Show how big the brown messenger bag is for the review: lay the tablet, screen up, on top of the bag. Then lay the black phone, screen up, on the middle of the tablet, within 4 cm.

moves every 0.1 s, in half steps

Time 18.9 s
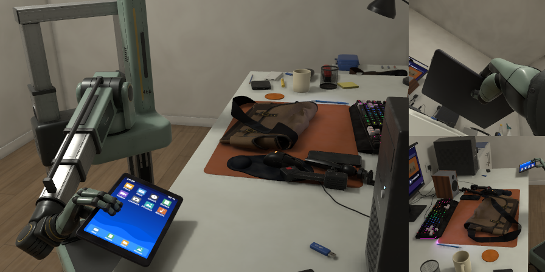C523 R448626446598506482506400499002t516536622i521553625m505552625r488552621e399643476

R525490535500492498500i499479489
R545484564500486498500
R558478583500480500500
R572474598500476500500
R575472606500474502500r500498499
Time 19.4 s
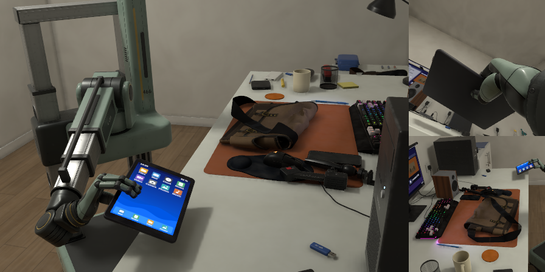C523 R459623462600506495506400500002t516536622i520553625m505552625r488552621e406640484

R579472611498472502500
R579472611498472500500
R579472611500472500500
R581472611500472500500
R581470613500472502500
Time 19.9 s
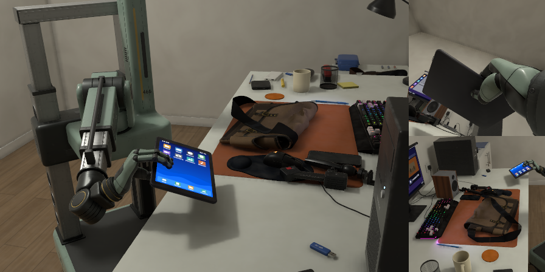C523 R475618484599508513508400501001t516536622i520553625m505552625r487552621e421634497

R581472613498474502500
R581472613498474502500
R581474611498474502500t501526488
R581474611498472502500
R581476611498472502500
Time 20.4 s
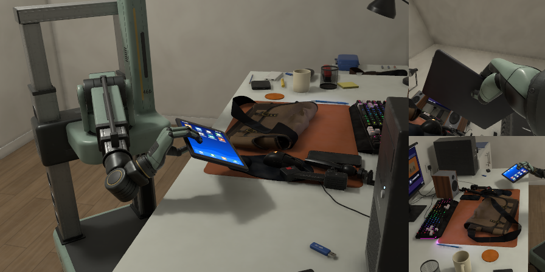C523 R492613509594511531510401504001t516536622i520553625m505552625r487552621e436628511

R581478613498472502500
R581478613498472502500
R581480613497472503500
R583480612497472503500
R583482612495472505500
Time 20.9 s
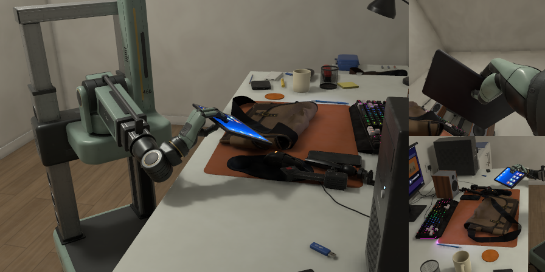C523 R511609536584515551512401509001t516536622i520553625m505552625r487552621e453623524

R583482612495472505500
R583484612495474505500t501526489i499478488m500490494
R583484612495474505500
R583486612495474505500
R585484612495472505500
